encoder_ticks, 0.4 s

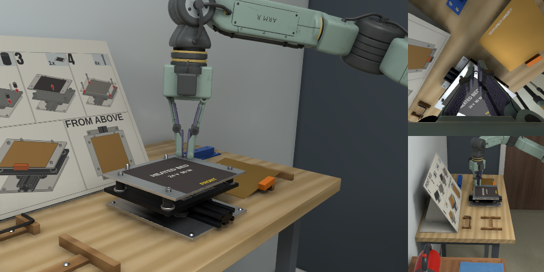R joints -16 111 -89 78 -70 95 109, 538 490 82, 0 1 -100, -23 -97 -1, 6. Torso joints 585. Base. Camera -159 628 259, 95 -24 -21, -23 -97 5
1860,3306,1040,2931,1250,3131,3286,6,585,0,0,2048

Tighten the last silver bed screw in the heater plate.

1852,3294,1052,2920,1232,3150,3067,22,585,0,0,2048
